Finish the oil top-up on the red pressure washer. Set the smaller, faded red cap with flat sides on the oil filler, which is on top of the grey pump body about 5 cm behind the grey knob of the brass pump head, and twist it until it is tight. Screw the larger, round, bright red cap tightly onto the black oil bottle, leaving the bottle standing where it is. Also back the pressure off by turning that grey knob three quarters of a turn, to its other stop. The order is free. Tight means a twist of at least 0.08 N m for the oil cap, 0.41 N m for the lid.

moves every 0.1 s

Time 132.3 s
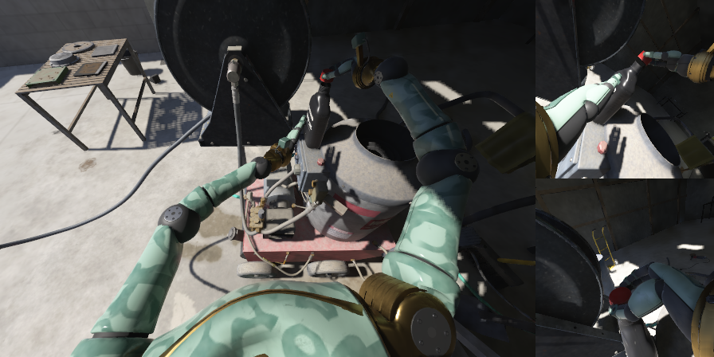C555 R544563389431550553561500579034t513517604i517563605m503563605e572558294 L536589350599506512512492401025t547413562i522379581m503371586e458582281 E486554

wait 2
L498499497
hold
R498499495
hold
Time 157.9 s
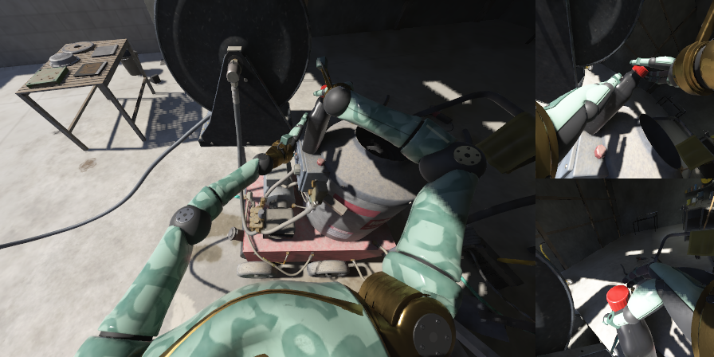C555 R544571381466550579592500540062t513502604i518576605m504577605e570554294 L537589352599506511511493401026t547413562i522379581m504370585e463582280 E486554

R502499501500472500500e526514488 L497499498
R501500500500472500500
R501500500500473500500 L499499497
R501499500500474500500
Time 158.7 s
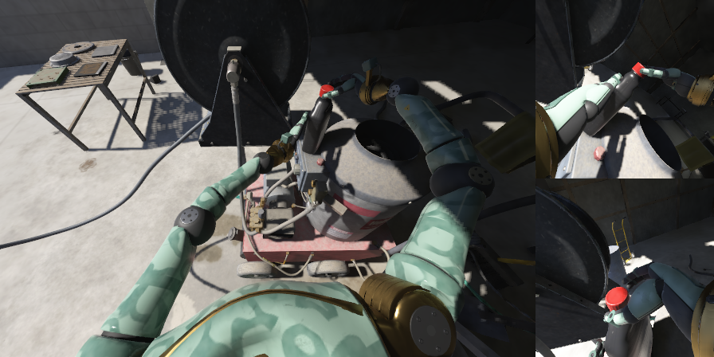C555 R545571382420550533538501592057t513505604i517574605m504575605e579562291 L538589353599506511511493401026t547413562i522379581m504370585e465581280 E486554

R496500496501490500500 L499499496
Rt500512500i500488500m500488500
Rt500512500i500488500m500488500
R499499496t500511500i500488500m500488500 L498499495
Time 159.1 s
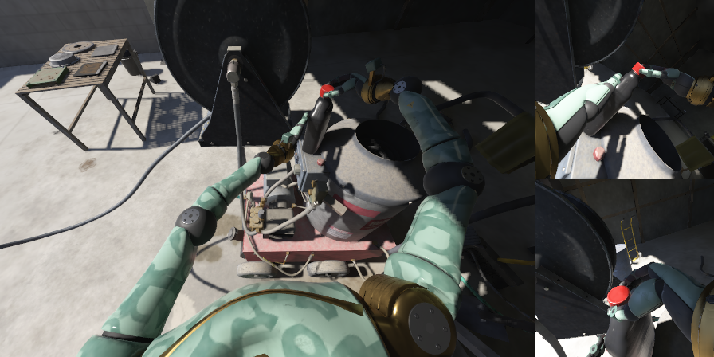C555 R545571381418550529533500594037t513514605i517564605m504564605e578563292 L538589353599506511511493401026t547413562i522379581m504370585e466581280 E486554

Rt500499500i500490500m500491500
Rt501504499i500497499m500499499
Rt501513497i500495498m500499498
Rt501520496i500493497m500499498
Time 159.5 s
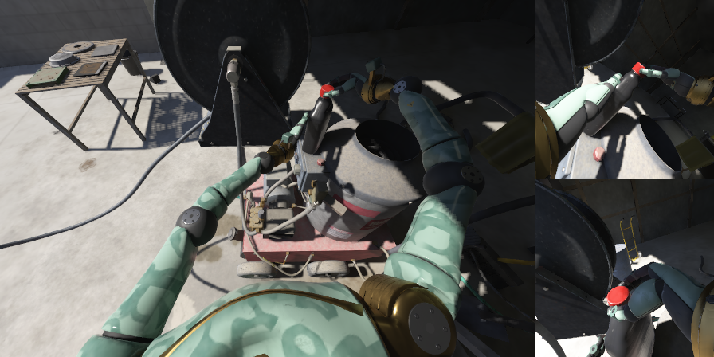C555 R545571381418550529533500594035t513515604i518562605m504562605e577563292 L538589353599506511511493401026t547413562i522379581m504370585e466581279 E486554

Rt501517497m500496499
R499499497500502500500t501517497i499489498m500493499
R499500497500506500500i499488498
R499500495500512499500
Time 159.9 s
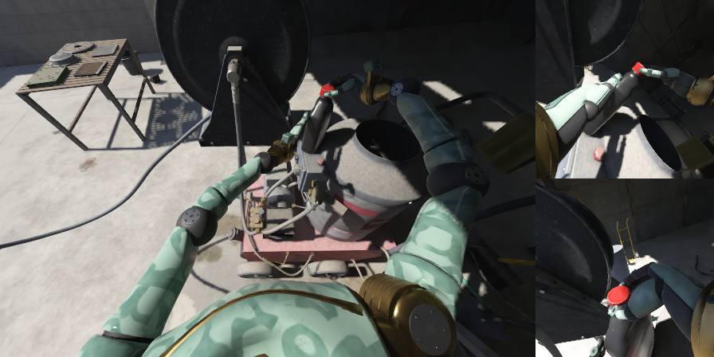C555 R545571382420550534539500592034t513515604i518561605m504562605e579563291 L538589354599506511511493401026t547413562i522379581m504370585e467581279 E486554

R497500493500518499500i500489498
R496501492500522500500 L499499495
R494502492499526501500e498492499 Lm499500500
R494502492499529501500
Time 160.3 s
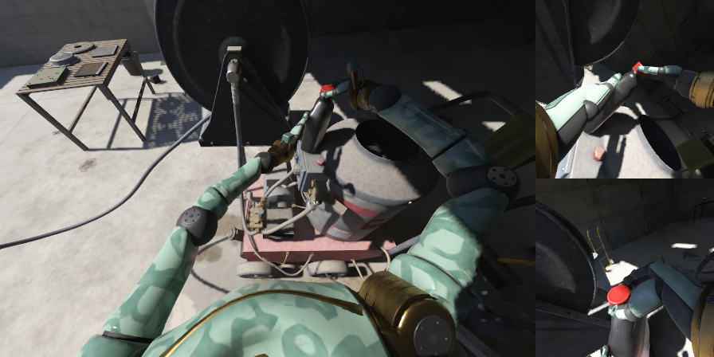C555 R544571380437550559568501573033t513516604i518562606m504562606e581558288 L538589354599506511512493401026t547413562i522379581m503369584e466581280 E486554

R493501494500532500500 L498500495500500500500m500502502
R493501495500533500500 L499500495
R493501494500534500500
R493501494500534500500
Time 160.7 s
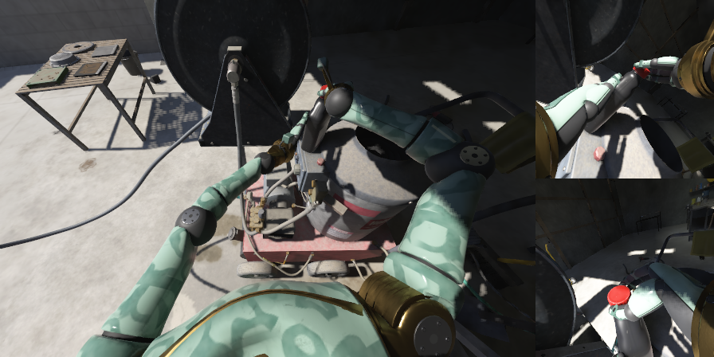C555 R544571380467550580593500538033t512516604i519562606m504563606e571553293 L538589354599506512513493401025t547413562i522379581m504371585e466581280 E486554

R493501494499534500500 Lm500502501
R493501494499534501500 Lm500501500
R493501494499525501500 Lm500501499
R495501495499511501500 Lm500500499
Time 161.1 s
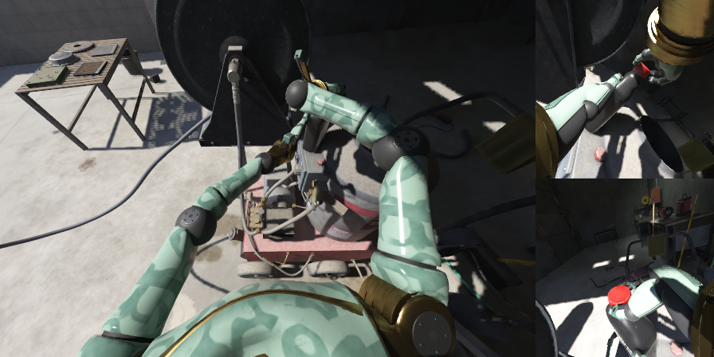C555 R543571378507549587600500492034t512516604i518562606m504563606e552551299 L539589353599506512513492401025t547413562i522379581m503372587e467581279 E486554

Rt503515496 Lm500500498
Lm500500497
Lm500499497
Lm500499495
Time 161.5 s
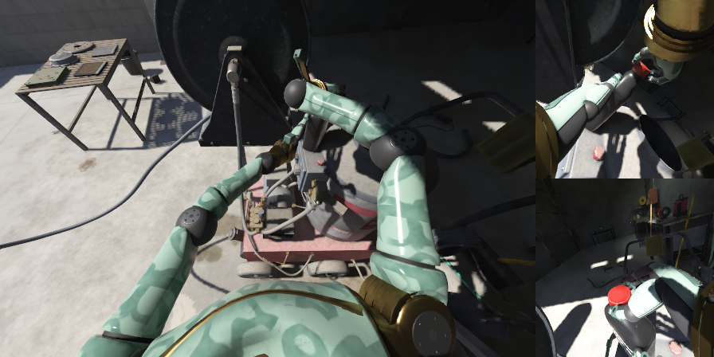C555 R543571378508550586600500491034t513516604i518562606m504563606e550551300 L539589353599506512512493401025t547413562i522379581m503370583e466581279 E486554

Lm501501497
R498501497500500500500 Lm501501499
Lm500501503
R500501498500498500500 L498499496m500500504
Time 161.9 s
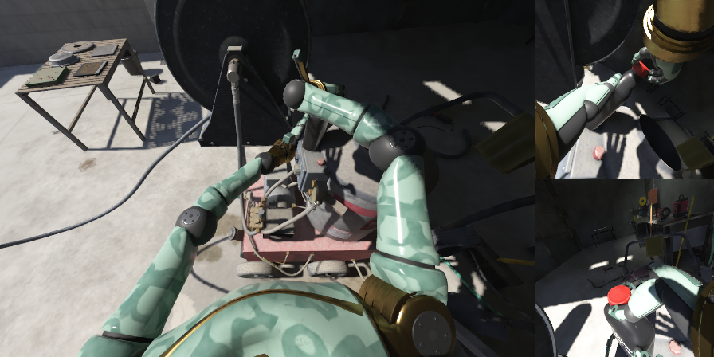C555 R543571378508549587600500491034t513516604i518561606m504562606e550551300 L539589353599506511512493401025t547413562i522379581m504370582e467581280 E486554

R500501498499497501500t501510499i499493499m500496499 L497499497m500501504
R500501497499497501500t500502500i500499500m500499500 Lm500501503
R500501497500497500500t500499500i500501500m500501500 L497499497m500500501
R500501498500498500500t500498500i500503500m500503500 Lm500501502
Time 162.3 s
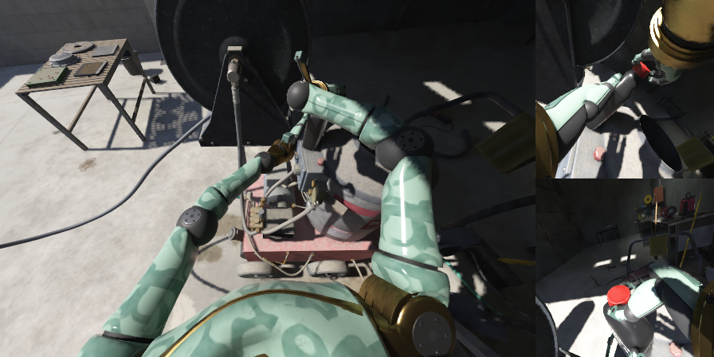C555 R543571378504550587600500496036t513514604i519563606m504563606e553551299 L538589354599506511512493401026t547413562i522379581m504370585e467581280 E486554

Rt499497500i500503500m500504500 L497499496
R499501498500499500500t499494500i500507500m500506500 Lm500501500
R499500497500498500500t500488500i500513499m500512499 Lm500501500
Rt500491500i499510499m499510499 Lm500500499
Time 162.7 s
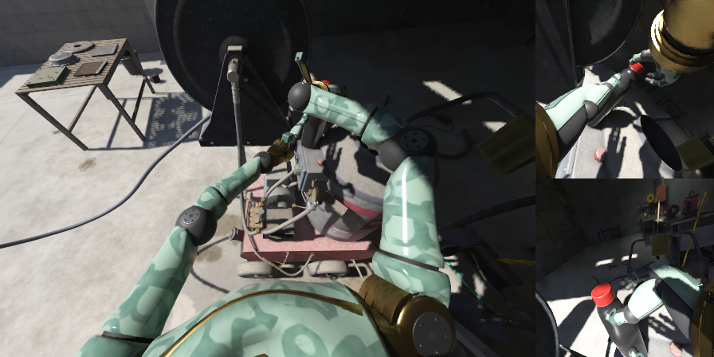C555 R543571378502550587600500498055t513506604i519573605m504573606e554551299 L538589354599506511512493401025t547413562i522379581m504372586e467581279 E486554

Rt500494500i499506500
hold
hold
hold
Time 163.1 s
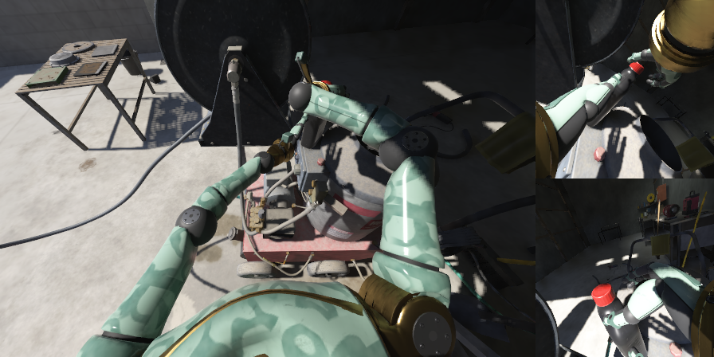C555 R543571378502550587600500498062t513502604i518577606m503577605e554551299 L538589354599506511512493401025t547413562i522379581m504371585e467581280 E486554

Rm500499500
hold
hold
hold
